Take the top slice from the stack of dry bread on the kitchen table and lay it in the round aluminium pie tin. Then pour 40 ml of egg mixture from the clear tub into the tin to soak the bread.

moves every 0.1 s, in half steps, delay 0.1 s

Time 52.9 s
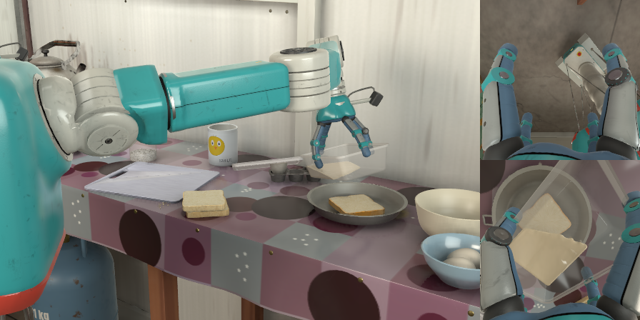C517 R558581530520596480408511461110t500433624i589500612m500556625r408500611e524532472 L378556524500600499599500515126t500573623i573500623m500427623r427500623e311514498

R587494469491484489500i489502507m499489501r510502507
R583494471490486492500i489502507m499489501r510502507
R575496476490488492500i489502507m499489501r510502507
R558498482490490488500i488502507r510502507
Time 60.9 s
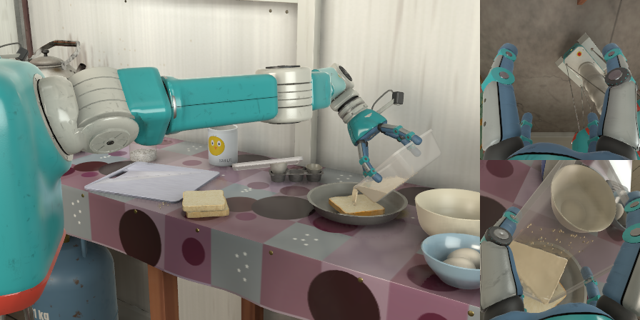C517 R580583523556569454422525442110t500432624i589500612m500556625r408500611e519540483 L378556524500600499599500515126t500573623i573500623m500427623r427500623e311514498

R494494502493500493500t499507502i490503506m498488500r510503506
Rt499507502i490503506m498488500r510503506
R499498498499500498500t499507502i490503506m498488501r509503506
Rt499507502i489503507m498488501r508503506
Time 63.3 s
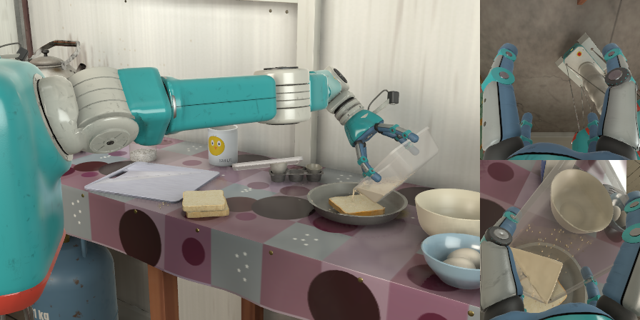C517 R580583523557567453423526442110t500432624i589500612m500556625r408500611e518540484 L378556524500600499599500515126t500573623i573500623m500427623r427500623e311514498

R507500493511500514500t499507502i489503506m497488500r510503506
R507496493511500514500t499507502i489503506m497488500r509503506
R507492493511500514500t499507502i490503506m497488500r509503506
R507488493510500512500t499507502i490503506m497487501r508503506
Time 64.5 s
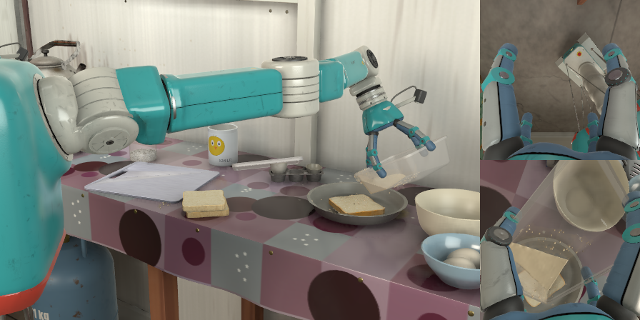C517 R583581521540586467418517446110t500432624i589500612m500556625r408500611e521536479 L378556524500600499599500515126t500573623i573500623m500427623r427500623e311514498

Rt499507502i490503506m497487500r510503506
Rt499507502i490503506m497487500r510503506
Rt499507502i490503506m497487500r509503506
Rt499507502i489503506m497488500r509503506
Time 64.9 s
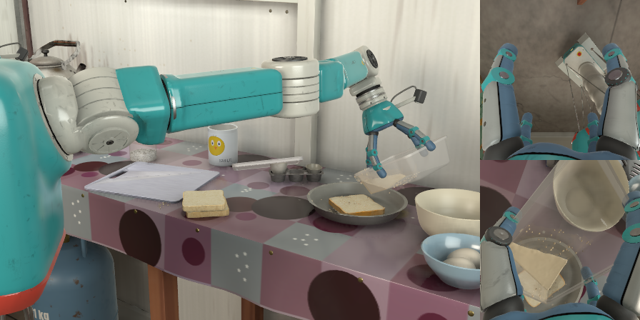C517 R583581521540585467418517446110t500432624i589500612m500555625r408500611e521536479 L378556524500600499599500515126t500573623i573500623m500427623r427500623e311514498

Rt499507502i489503506m497488500r509503506
Rt499507502i489503506m497488500r509503506
Rt499507502i490503506m497487500r509503506
Rt499507502i490503506m497487501r509503506
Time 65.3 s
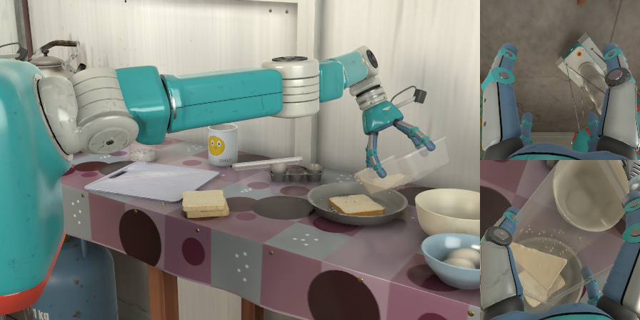C517 R583581521540585467418517446110t500432624i589500612m500556624r408500611e521536479 L378556524500600499599500515126t500573623i573500623m500427623r427500623e311514498

Rt499507502i490503506m497487501r509503506
Rt499507502i490503506m497488501r509503506
Rt499507502i490503506m497487500r509503506
Rt499507502i490503506m497487500r509503506
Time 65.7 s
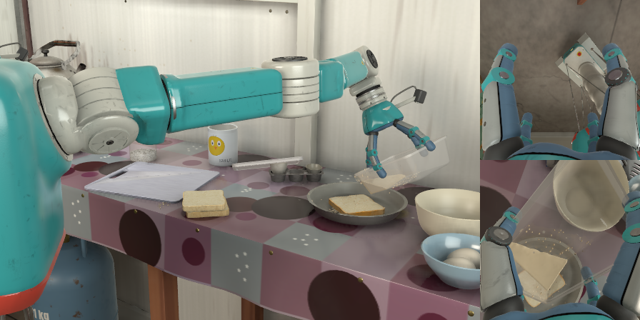C517 R583581521540585467418517446110t500432624i589500612m500556625r408500611e521536479 L378556524500600499599500515126t500573623i573500623m500427623r427500623e311514498

Rt499507502i489503506m497487500r509503506
Rt499507502i489503506m497488500r509503506
Rt499507502i489503506m497488500r509503506
Rt499507502i490503506m497487500r509503506
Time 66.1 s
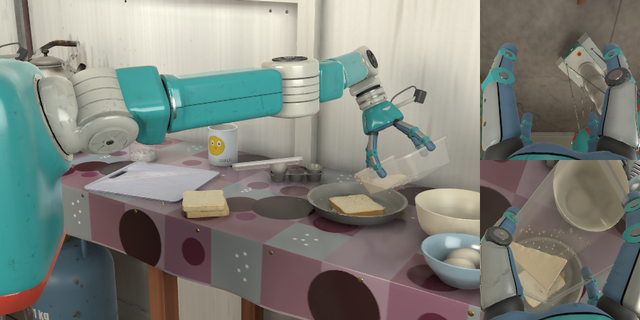C517 R583581521540585467418517446110t500432624i589500612m500556625r408500611e521536479 L378556524500600499599500515126t500573623i573500623m500427623r427500623e311514498

Rt499507502i490503506m497487501r509503506
Rt499507502i490503506m497487501r509503506
Rt499507502i490503507m497487501r509503507
Rt499507502i490503506m497487500r509503506
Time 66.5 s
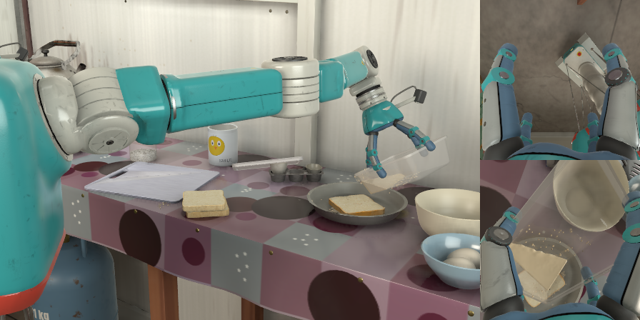C517 R583581521540585467418517446110t500432624i589500612m500556625r408500611e521536479 L378556524500600499599500515126t500573623i573500623m500427623r427500623e311514498

Rt499507502i489503506m497487500r510503506
Rt499507502i489503506m497487500r510503506
Rt499507502i489503506m497488500r509503506
Rt499507502i490503506m497487500r509503506
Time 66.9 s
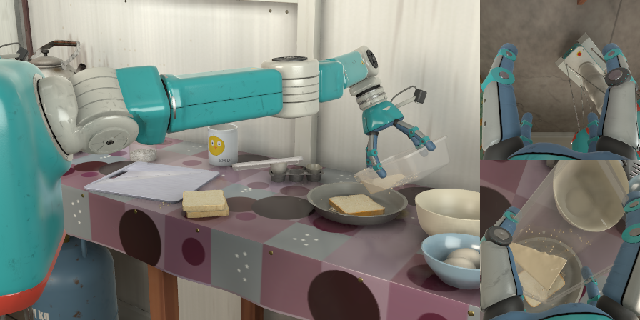C517 R583581521540585467418517446110t500432624i589500612m500555625r408500611e521536479 L378556524500600499599500515126t500573623i573500623m500427623r427500623e311514498

Rt499507502i490503506m497487500r509503506
Rt499507502i490503506m497487501r510503507
Rt499507502i490503506m497488501r510503507
Rt499507502i490503506m497488501r510503507
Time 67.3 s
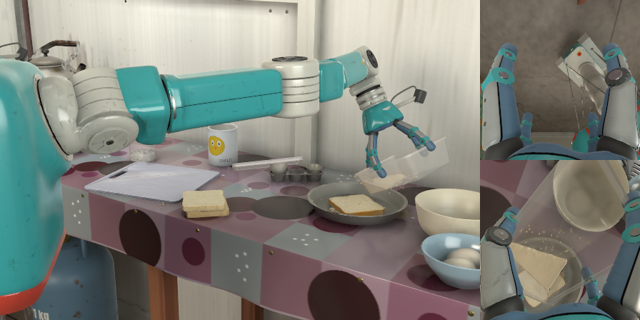C517 R583581521540585467418517446110t500432624i589500612m500556625r408500611e521536479 L378556524500600499599500515126t500573623i573500623m500427623r427500623e311514498

Rt499507502i490503506m497487500r509503506
Rt499507502i490503506m497487500r509503506
Rt499507502i490503506m497487500r509503506
Rt499507502i490503506m497488500r509503506
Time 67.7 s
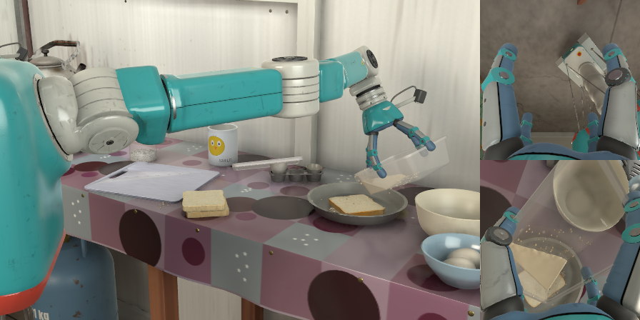C517 R583581521540585467418517446110t500432624i589500612m500555625r408500611e521536479 L378556524500600499599500515126t500573623i573500623m500427623r427500623e311514498

Rt499507502i490503506m497488500r509503506
Rt499507502i490503506m497487500r509503506
Rt499507502i490503506m497487500r509503506
Rt499507502i490503506m497487501r509503506
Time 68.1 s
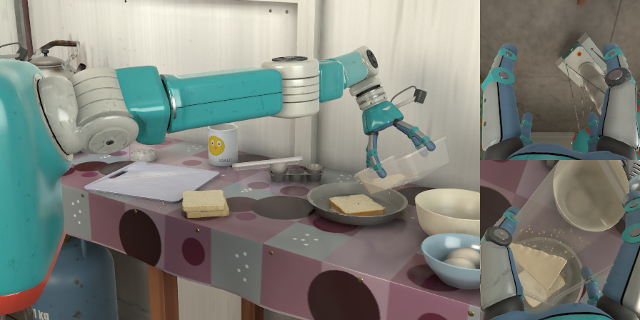C517 R583581521540585467418517446110t500432624i589500612m500555625r408500611e521536479 L378556524500600499599500515126t500573623i573500623m500427623r427500623e311514498

Rt499507502i490503506m497488501r509503506
Rt499507502i490503506m497488501r509503506
Rt499507502i490503506m497487500r509503506
Rt499507502i490503506m497487500r509503506
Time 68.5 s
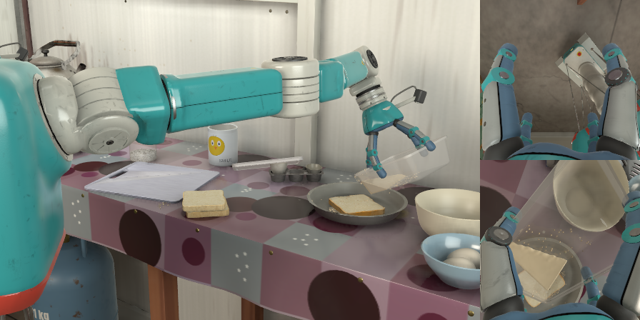C517 R583581521540585467418517446110t500432624i589500612m500556625r408500611e521536479 L378556524500600499599500515126t500573623i573500623m500427623r427500623e311514498

Rt499507502i490503506m497487500r509503506
Rt499507502i490503506m497488500r509503506
Rt499507502i490503506m497488500r509503506
Rt499507502i490503506m497487500r509503506
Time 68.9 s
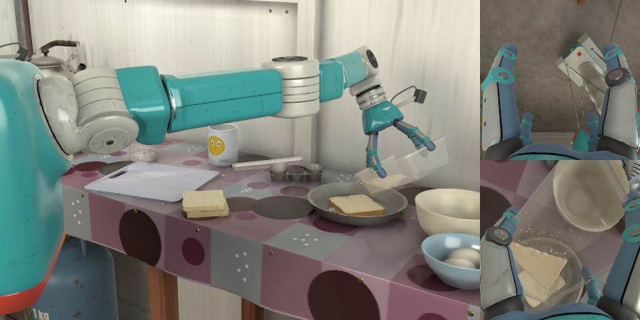C517 R583581521540585467418517446110t500432624i589500612m500555625r408500611e521536479 L378556524500600499599500515126t500573623i573500623m500427623r427500623e311514498

Rt499507502i490503506m497487501r509503506
Rt499507502i490503506m497487501r509503506
Rt499507502i490503506m497487501r509503506
Rt499507502i490503506m497487500r509503506
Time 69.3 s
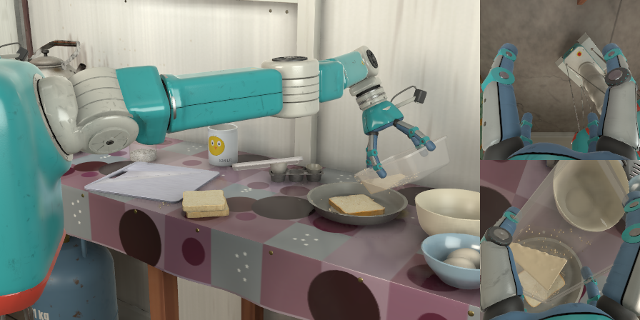C517 R583581521540585467418517446110t500432624i589500612m500555625r408500611e521536479 L378556524500600499599500515126t500573623i573500623m500427623r427500623e311514498

Rt499507502i490503506m497487500r509503506
Rt499507502i489503506m497487500r509503506
Rt499507502i489503506m497488500r509503506
Rt499507502i490503506m497488500r509503506
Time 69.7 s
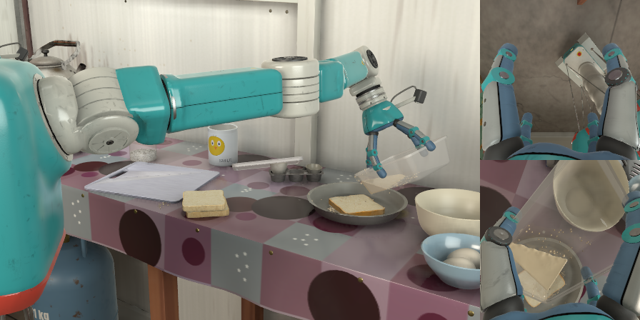C517 R583581521540585467418517446110t500432624i589500612m500555625r408500611e521536479 L378556524500600499599500515126t500573623i573500623m500427623r427500623e311514498

Rt499507502i490503506m496487500r509503506
Rt499507502i490503506m496487500r509503506
Rt499507502i490503506m496487500r509503506
Rt499507502i490503506m496487500r509503506
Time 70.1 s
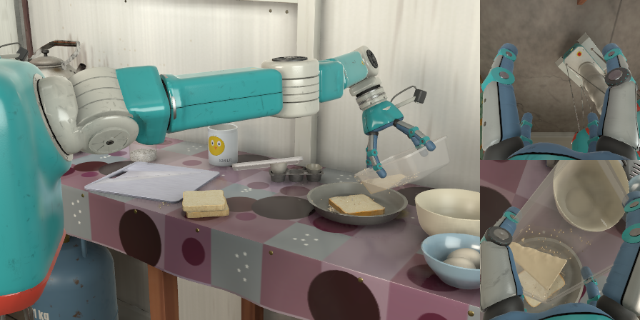C517 R583581521540585467418517446110t500432624i589500612m500555625r408500611e521536479 L378556524500600499599500515126t500573623i573500623m500427623r427500623e311514498

Rt499507502i490503506m496488501r509503506
Rt499507502i490503506m496488501r509503506
Rt499507502i490503506m496487501r509503506
Rt499507502i490503506m496487500r509503506
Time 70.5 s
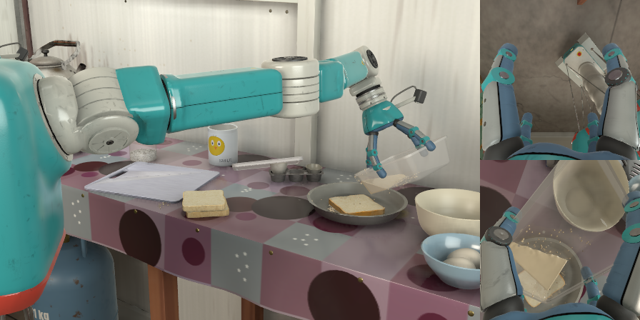C517 R583581521540585467418517446110t500432624i589500612m500556625r408500611e521536479 L378556524500600499599500515126t500573623i573500623m500427623r427500623e311514498

Rt499507502i490503506m496487500r509503506
Rt499507502i490503506m496487500r509503506
Rt499507502i489503506m496487500r509503506
Rt499507502i489503506m496487500r509503506
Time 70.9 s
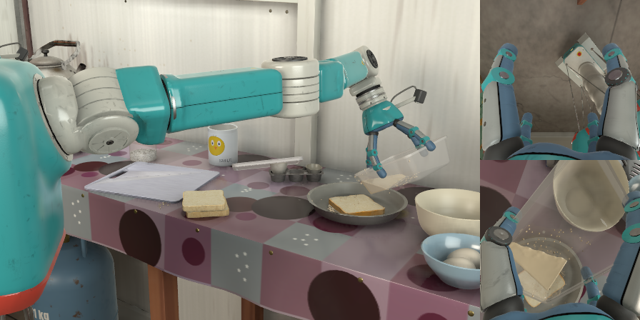C517 R583581521540585467418517446110t500432624i589500612m500555625r408500611e521536479 L378556524500600499599500515126t500573623i573500623m500427623r427500623e311514498

Rt499507502i489503506m496488500r509503506
Rt499507502i490503506m496488500r509503506
Rt499507502i490503506m496487501r509503506
Rt499507502i490503506m496487501r509503506
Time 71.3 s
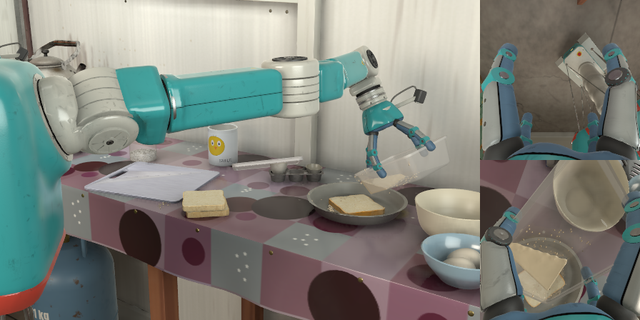C517 R583581521540585467418517446110t500432624i589500612m500556625r408500611e521536479 L378556524500600499599500515126t500573623i573500623m500427623r427500623e311514498

Rt499507502i490503506m496487501r509503506
Rt499507502i490503506m496487500r509503506
Rt499507502i490503506m496487500r509503506
Rt499507502i490503506m496487500r509503506
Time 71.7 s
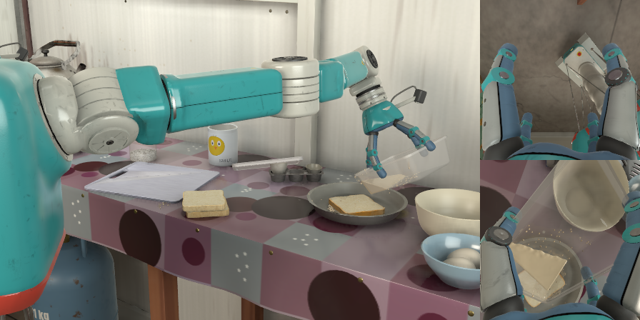C517 R583581521540585467418517446110t500432624i589500612m500555625r408500611e521536479 L378556524500600499599500515126t500573623i573500623m500427623r427500623e311514498

Rt499507502i489503506m496487500r509503506
Rt499507502i489503506m496487500r509503506
Rt499507502i489503506m496488500r509503506
R499496498503500501500t499507502i490503506m496488500r509503506
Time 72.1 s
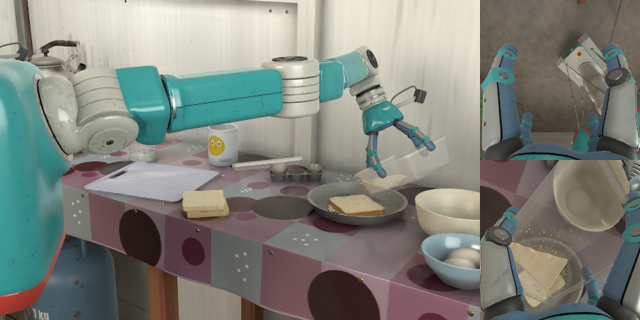C517 R583581521540585467418517446110t500432624i589500612m500555625r408500611e521536479 L378556524500600499599500515126t500573623i573500623m500427623r427500623e311514498

R501496497504500502500t499507502i490503506m496487501r509503506
R502494496506500506500t499507502i490503506m496487501r509503506
R502492496508500509500t499507502i490503507m496487501r509503506
R496490498509502511500t499507502i490503506m496487500r509503506
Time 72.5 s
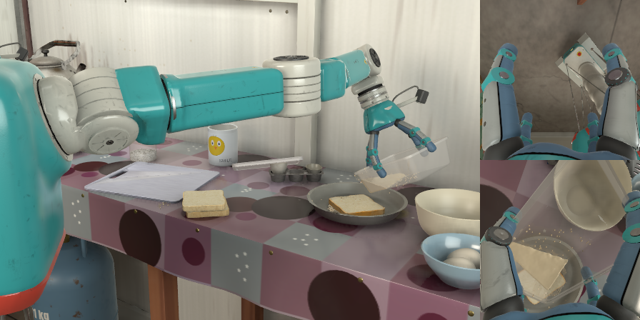C517 R583581521538588470417517446110t500432624i589500612m500556625r408500611e522535478 L378556524500600499599500515126t500573623i573500623m500427623r427500623e311514498

R482490502510504512500t499507502i489503506m496487500r509503506
R463494509512506511500t499507502i489503506m496487500r509503506
R444496517511510510500t499507502i489503506m496488500r509503506
R427498523510512508500t499507502i490503506m496488500r509503506e509484480
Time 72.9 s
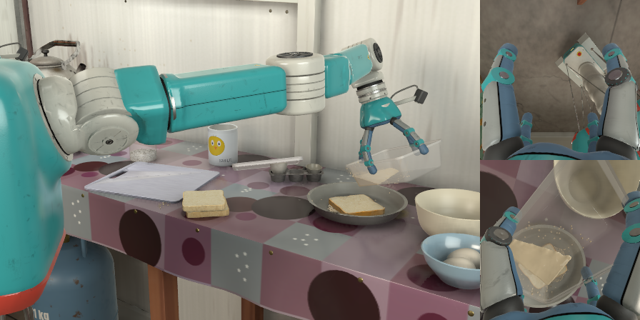C517 R577580523529592476414514450110t500432624i589500612m500555625r408500611e523534475 L378556524500600499599500515126t500573623i573500623m500427623r427500623e311514498

R414500529511514510500t499507502i490503506m496487500r509503506
R405500530511514510500t499507502i490503506m496487501r509503506
R403498531511516510500t499507502i490503506m496487501r509503506
R405498530512516511500t499507502i490503506m496487501r509503506
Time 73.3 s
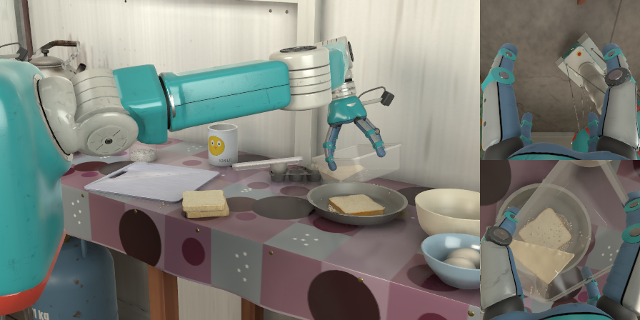C517 R559581529522596481409512460110t500432624i589500612m500556625r408500611e524531471 L378556524500600499599500515126t500573623i573500623m500427623r427500623e311514498

R406500531512516511500t499507502i490503506m496487500r509503506
R406500531511516510500t499507502i490503506m496487500r509503506
R404498532511514510500t499507502i489503506m496487500r509503506
R404498532511514510500t499507502i489503506m496488500r509503506
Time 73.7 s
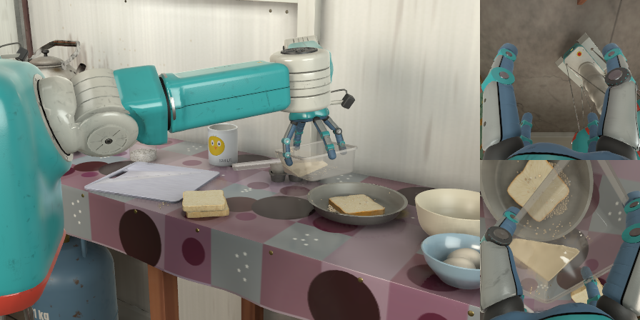C517 R538581537513598487404509472110t500432624i589500612m500555625r408500611e524532471 L378556524500600499599500515126t500573623i573500623m500427623r427500623e311514498

R405498534511516510500t499507502i489503506m496488500r509503506
R408498535511516510500t499507502i490503506m496487500r509503506
R409500539510516508500t499507502i490503506m496487501r509503506
R408498542509518506500t499507502i490503506m496487501r509503506
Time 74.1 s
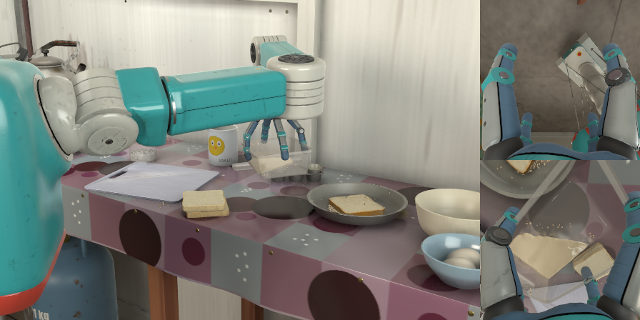C517 R518582545505600494401504483110t500432624i589500612m500555625r408500611e523535476 L378556524500600499599500515126t500573623i573500623m500427623r427500623e311514498

R410498545508518505500t499507502i490503506m496487500r508503505
R412498549508518505500t499507502i490503506m496487500r508503506
R416498551505518504500t499507502i490503506m496487500r508503506e460518556
R416496554505518504500t499507502i490503506m496487500r509502506
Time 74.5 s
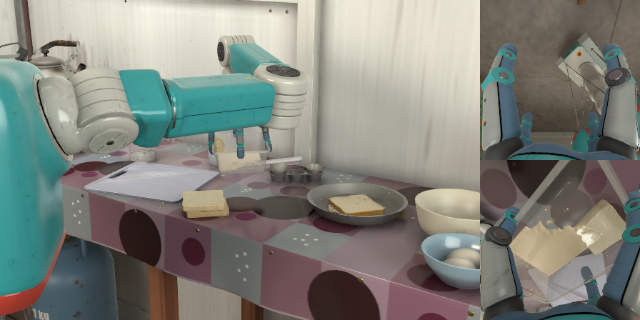C517 R499582555501600499400501497110t500432624i589500612m500555625r408500611e517541485 L378556524500600499599500515126t500573623i573500623m500427623r427500623e311514498

R415496556504518502500t499507502i490503506m496488500r509502506
R419498559501518502500t499507502i490503506m496488500r509502505
R421496562500520500500t499507502i489503506m496487500r509502505
R421496562500520500500t499507502i489503506m496487500r508502505
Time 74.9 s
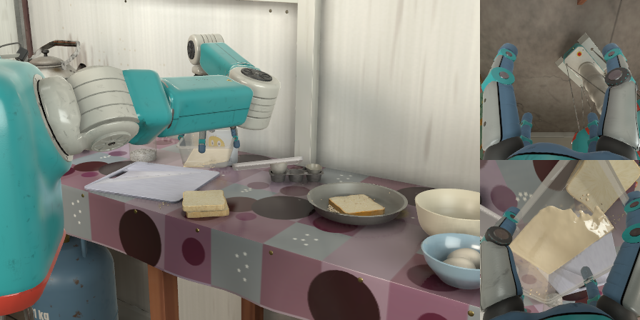C517 R481583568500600500401500511110t500432624i589500612m500555625r408500611e505544499 L378556524500600499599500515126t500573623i573500623m500427623r427500623e311514498

R421496562502520499500t499507502i490503506m496487500r508502505
R424498560503518501500t499507502i490503506m496487501r507502505
R427502556501518502500t499507502i490503506m496487500r507502505
R437510550500516500500t499507502i489503506m496487500r508502505
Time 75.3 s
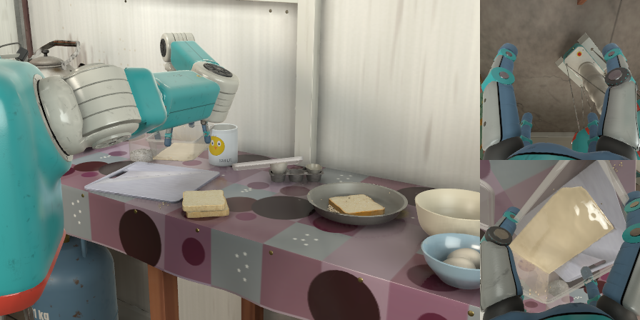C517 R465583582500600500403500525110t500432624i589500612m500555625r408500611e487543512 L378556524500600499599500515126t500573623i573500623m500427623r427500623e311514498

R451524538502512499500t499507502i490503506m496487500r509502506
R467538526502508499500t499507502i490503506m496487501r509502506
R483548513500506500500t499507502i490503506m496487501r508502506
R490548506t499507502i490503506m496487501r508502506
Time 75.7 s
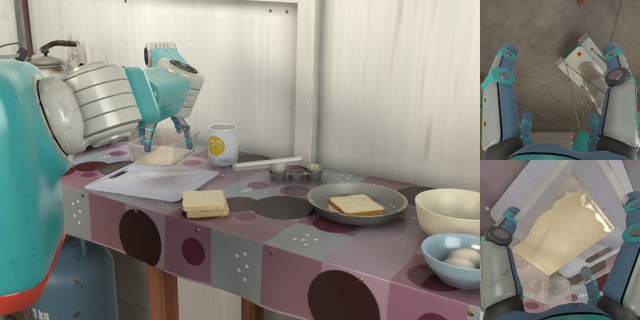C517 R455589590500600500406500533110t500432624i589500612m500556625r408500611e470542518 L378556524500600499599500515126t500573623i573500623m500427623r427500623e311514498

R497542502t499507502i490503506m496487500r508502506
R500532500t499507502i490503506m496487500r509502506
R501522497t499507502i490503506m495487500r509502506
R501516497t499507502i490503506m495488500r509502506
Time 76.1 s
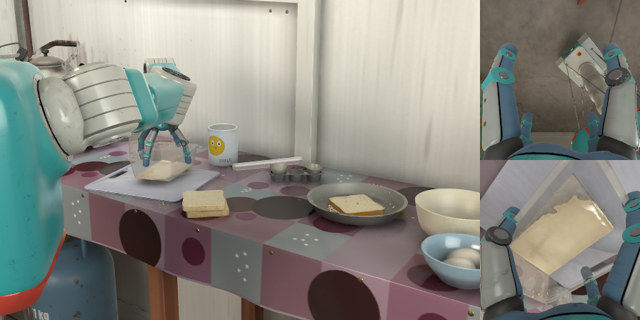C517 R454598590500600500406500534110t500432624i589500612m500555625r408500611e466546519 L378556524500600499599500515126t500573623i573500623m500427623r427500623e311514498

R501510497t499507502i490503506m495488500r509502505
R501508497t499507502i490503506m495487500r508502505
Rt499507502i490503506m495487500r508502505
Rt499507502i489503507m496487501r508502506
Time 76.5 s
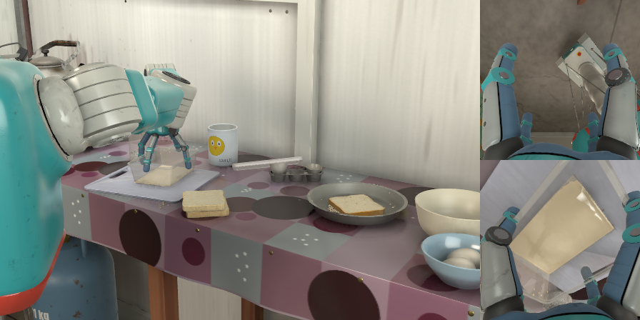C517 R454601590500600500406500534110t500432624i589500612m500555625r408500611e466548518 L378556524500600499599500515126t500573623i573500623m500427623r427500623e311514498

Rt499507502i489503506m496487501r508502506
Rt499507502i489503506m496488501r509502506
Rt499505501i493502504m497492500r506501504
Rt500501500i499500501m499498500r501500501
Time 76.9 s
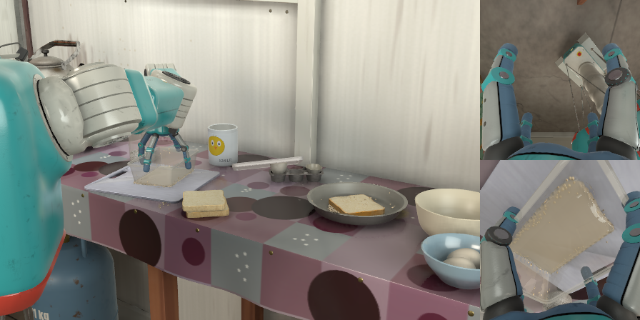C517 R454601590500600500406500534110t500432624i589500612m500556625r408500611e466548518 L378556524500600499599500515126t500573623i573500623m500427623r427500623e311514498

Rt500499500i501500499m500501500r499500499
Rt500498500i503500498m500502500r497500498
Rt500497500i504500497m500503500r496500497
Rt500494499i507500495m500507500r494500495
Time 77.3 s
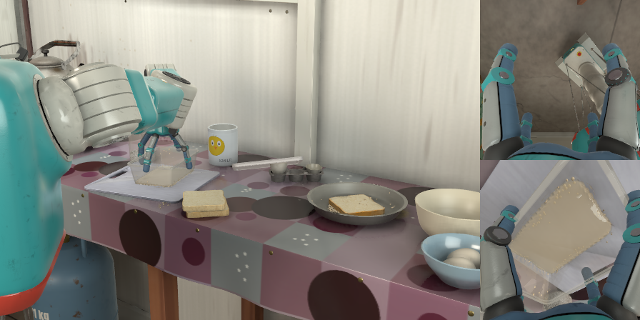C517 R454601590500600500406500534115t500429623i590500612m500558624r405500609e466548518 L378556524500600499599500515126t500573623i573500623m500427623r427500623e311514498

Rt500482490i516500486m500526492r490500490
R500496500t500472479i515500485m500537483
Rt500472478i511500489m500539476
Rt500482484i504500495m500526480
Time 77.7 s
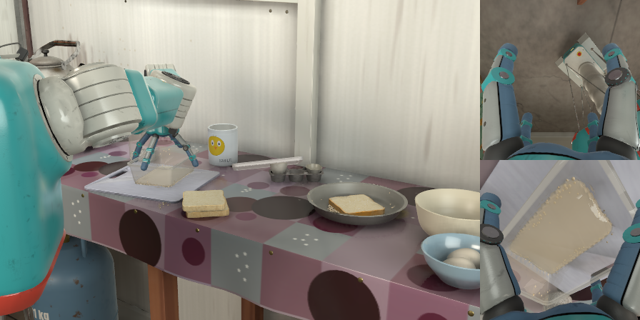C517 R454601590500600500406500534126t500407610i604500601m500585616r396500601e466548519 L378556524500600499599500515126t500573623i573500623m500427623r427500623e311514498

Rt500492492m500514487
hold
hold
hold
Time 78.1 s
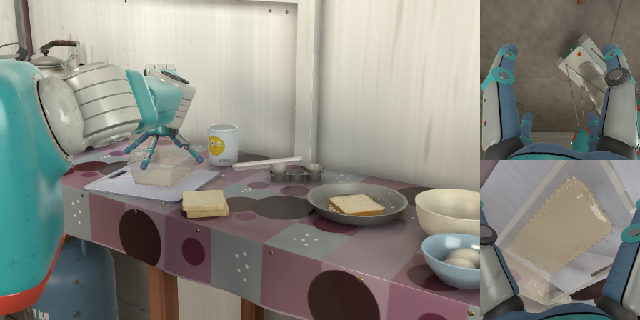C517 R454601590500600500406500534126t500400604i603500601m500604601r396500601e465548519 L378556524500600499599500515126t500573623i573500623m500427623r427500623e311514498

hold
hold
hold
hold
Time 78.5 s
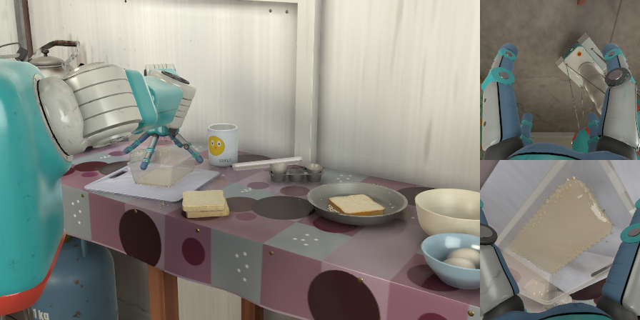C517 R454601590500600500406500534126t500400604i603500602m500604600r396500601e466548519 L378556524500600499599500515126t500573623i573500623m500427623r427500623e311514498

hold
hold
hold
hold
